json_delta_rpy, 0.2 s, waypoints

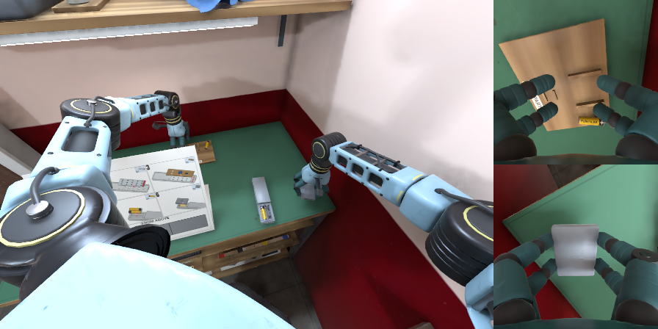R 528 33 61, 0 0 -100, -38 92 0, 43, tips 18 -30 130, 19 29 131, -19 29 131, -19 -30 131. L 470 589 51, 0 0 -100, 82 57 0, 40, tips 19 28 113, 19 -28 112, -19 -28 113, -19 28 113. Base. Head 31 50. Camera 119 42 627, 54 33 -77, 52 -85 0

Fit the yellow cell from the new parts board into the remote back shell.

{"right": {"position": {"x": -21.9, "y": 54.1, "z": 0.1}, "rotation": {"roll": 0.1, "pitch": -0.1, "yaw": 0.9}, "grip": 0.25, "thumb": {"thumb_x": 0.1, "thumb_y": 27.7, "thumb_z": -8.5}, "index": {"index_x": 0.0, "index_y": -44.3, "index_z": -24.7}, "middle": {"middle_x": -1.0, "middle_y": -43.9, "middle_z": -22.9}, "ring": {"ring_x": -1.0, "ring_y": 44.1, "ring_z": -24.0}}, "left": {"position": {"x": 0.7, "y": 0.1, "z": -0.2}, "rotation": {"roll": -0.1, "pitch": 0.2, "yaw": -0.4}, "thumb": {"thumb_x": 0.0, "thumb_y": 0.3, "thumb_z": -0.6}, "index": {"index_x": 0.0, "index_y": -0.5, "index_z": -0.4}, "middle": {"middle_x": 0.0, "middle_y": -0.2, "middle_z": 0.1}, "ring": {"ring_x": 0.0, "ring_y": 0.2, "ring_z": 0.1}}, "base": {"forward": 13.7, "left": -8.8, "turn_left": -3.7}, "head": {"pan": -0.2, "tilt": -0.1}}
